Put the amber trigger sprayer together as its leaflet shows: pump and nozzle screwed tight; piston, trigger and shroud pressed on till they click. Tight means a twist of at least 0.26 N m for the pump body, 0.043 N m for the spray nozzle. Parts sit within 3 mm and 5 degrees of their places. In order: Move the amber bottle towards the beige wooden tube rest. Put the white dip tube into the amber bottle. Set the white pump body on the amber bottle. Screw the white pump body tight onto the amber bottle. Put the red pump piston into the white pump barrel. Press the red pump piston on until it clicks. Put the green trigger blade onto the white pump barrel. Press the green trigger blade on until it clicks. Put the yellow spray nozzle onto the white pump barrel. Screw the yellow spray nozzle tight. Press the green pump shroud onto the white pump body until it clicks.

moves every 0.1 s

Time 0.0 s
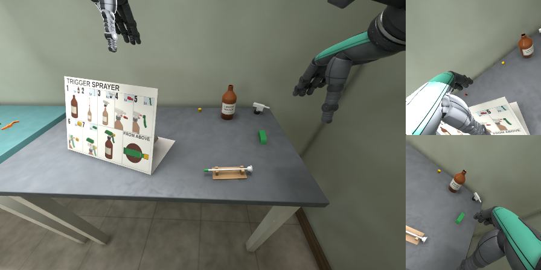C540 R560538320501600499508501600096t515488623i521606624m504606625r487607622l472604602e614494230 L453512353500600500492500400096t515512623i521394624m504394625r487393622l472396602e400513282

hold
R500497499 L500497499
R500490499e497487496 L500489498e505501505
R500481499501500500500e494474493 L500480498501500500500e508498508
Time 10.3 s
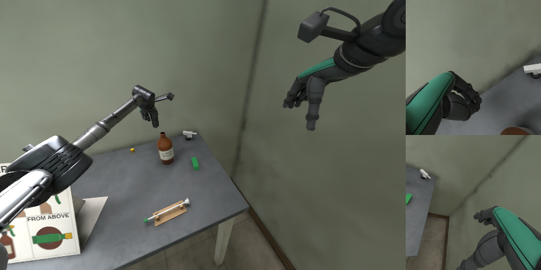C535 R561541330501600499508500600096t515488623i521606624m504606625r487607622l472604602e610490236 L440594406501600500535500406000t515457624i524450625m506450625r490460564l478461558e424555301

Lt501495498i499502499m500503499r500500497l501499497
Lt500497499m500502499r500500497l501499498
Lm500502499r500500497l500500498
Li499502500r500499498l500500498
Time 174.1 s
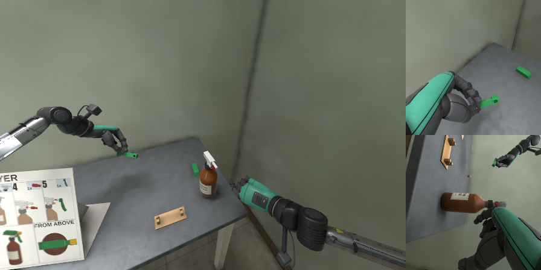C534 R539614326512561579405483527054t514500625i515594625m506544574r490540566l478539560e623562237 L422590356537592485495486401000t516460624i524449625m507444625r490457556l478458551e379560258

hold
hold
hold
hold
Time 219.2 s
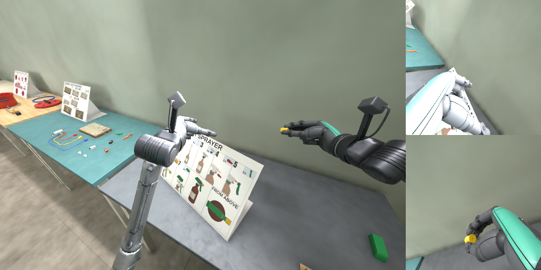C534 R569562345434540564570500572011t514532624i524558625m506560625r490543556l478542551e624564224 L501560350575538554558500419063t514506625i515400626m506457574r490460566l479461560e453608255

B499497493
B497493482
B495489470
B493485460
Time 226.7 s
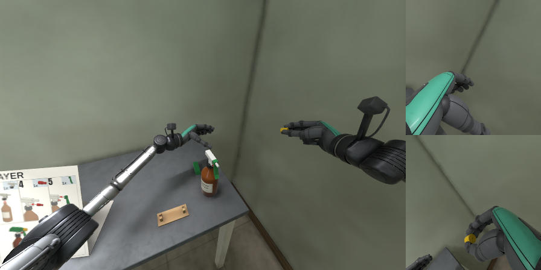C534 R569562345434540564570500572011t516532624i524558625m507560625r490543556l478542551e624564225 L508594378594532491483522404092t515507625i521400625m504399625r487399622l472400604e424589282

Rt499509498m499496499 L464552482485519494500
L465546476485520493500
L469539471485520491500
L480529469488518492500
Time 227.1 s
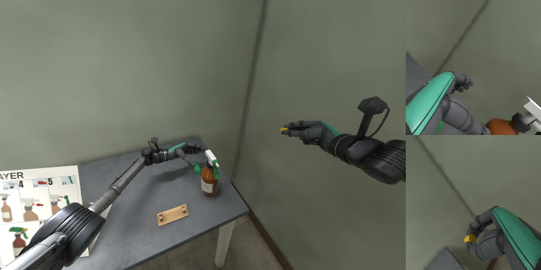C534 R569562345434540564570500572011t515533624i524558625m506560625r490543556l478542551e625564224 L494612368590518460459505409092t515507625i521400625m504399625r487399622l472400604e429588284

L494521470491514494500
L506512477495509497500
L511506484
L509502492499502500500
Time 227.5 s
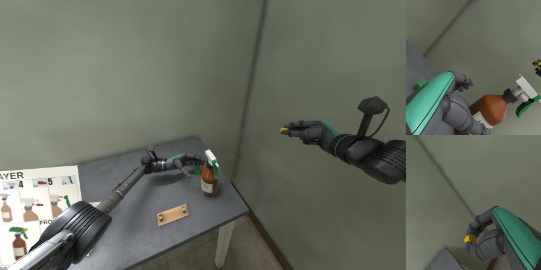C534 R569562345434540564570500572011t515533624i524558625m506560625r490543556l478542551e624564224 L494618358585508447447500415092t515507625i521400625m504399625r487399622l472400604e431589284

hold
L500500500500500500500
L500499500
hold
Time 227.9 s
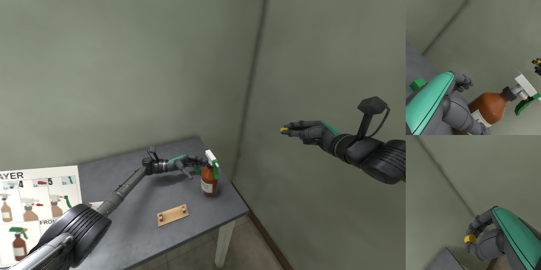C534 R569562345434540564570500572011t515533624i524558625m506560625r490543556l478542551e624564224 L495618357584508447447500415092t515507625i521400625m504399625r487399622l472400604e431590284

hold
L504501497
L509501494
L516502489
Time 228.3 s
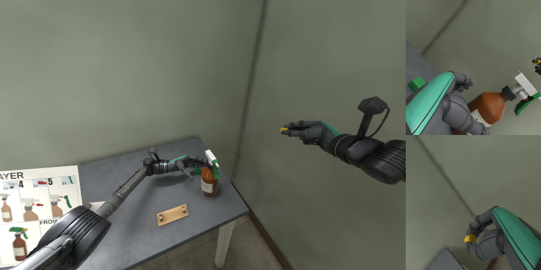C534 R569562345434540564570500572011t515533624i524558625m506560625r490543556l478542551e624564224 L497618356584508447447500415092t515507625i521400625m504399625r487399622l472400604e431591282

L521501487
L521502486
L518501488e498507491
L514501491
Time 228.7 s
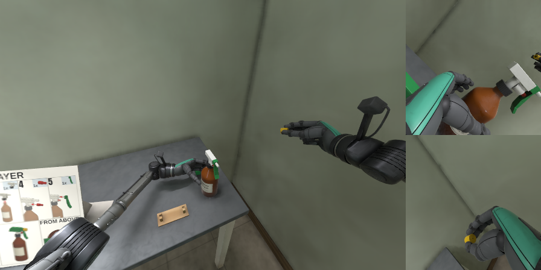C534 R569562345434540564569500572011t515533624i524558625m506560625r490543556l478542551e624564225 L505619350584508447447500415092t515507625i521400625m504399625r487399622l472400604e431595278

L510501493
L506501496
L502500498
hold
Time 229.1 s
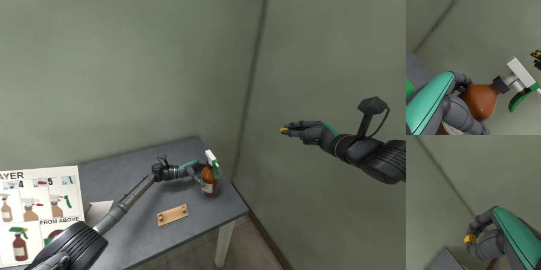C534 R569562345434540564570500572011t515533625i524558625m506560625r490543556l478542551e624564224 L508619348584508447447500415092t515507625i521400625m504399625r487399622l472400604e430596276

Lt500499500i500502500m500501500r500501500l501511504
Lt500496500i500505500m500505500r500504500l501518505
Lt500496500i500505500r500504500
Lt500496500i500505500m500505500r500504500l500509501
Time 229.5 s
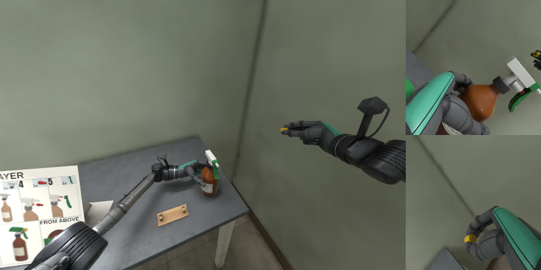C534 R569562345434540564570500572011t515533625i524558625m506560625r490543556l478542551e624564224 L507619348584508447447500415084t515503625i521405625m504403625r487402622l473416609e430596276

Lt500496500i500505500m500505500r500505500l500501500
Lt500496500i500505500m500505500l500499500
Lt500496500i500505500m500505500r500505500
Lt500497500i500505500m500505500r500505500
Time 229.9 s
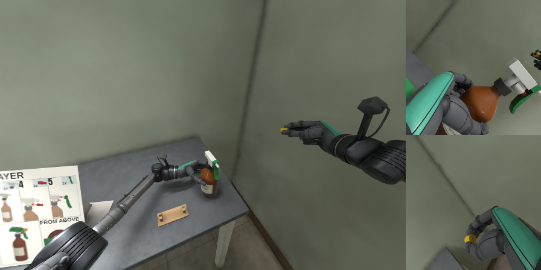C534 R569562345434540564570500572011t515533625i524558625m506560625r490543556l478542551e624564224 L507619348584508447447500415073t515498625i521411625m504409625r488408622l473417609e430596276

Lt500496500i500505500m500505500r500505500
Lt500501500i501500500m500505500r500505500
Lt500501500i500501500m501500500r500505500
Lt500487500i500507500m500502499r500505500
Lt501471498i499514499m500506499
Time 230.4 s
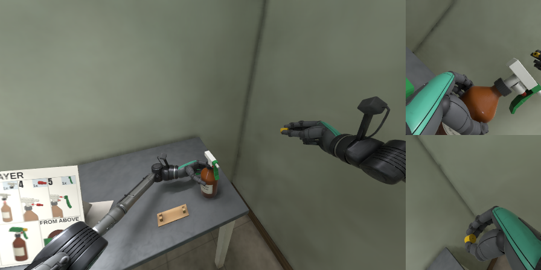C534 R569562345434540564570500572011t515533624i524558625m506560625r490543556l478542551e624564224 L507619348584508447447500415068t515497625i521414625m504414625r487415622l473417609e430596276

Lt502458494i499521498m500511499r500505500
Lt502460494r500506499
Lt502460493i500523497m500512498l500503501
hold
Lr501507500
Ll500500499
hold
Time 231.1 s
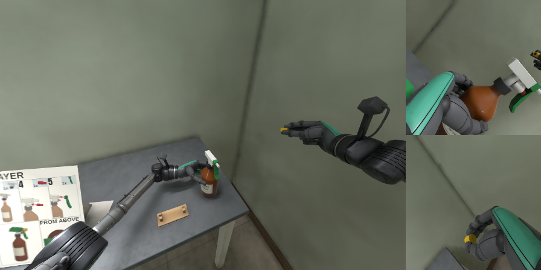C534 R569562345434540564570500572011t515533624i524558625m506560625r490543556l478542551e624564224 L507619349584508447447500415066t516495625i521415625m504414625r488415622l473419609e430596276

R496499501500496499500 L500500499500497500500
R491498504500492498500 L499500499500492500500
R484496507501485496500 L498500498500486500500
R479495508502480495500e507474514 L498500497499481500500
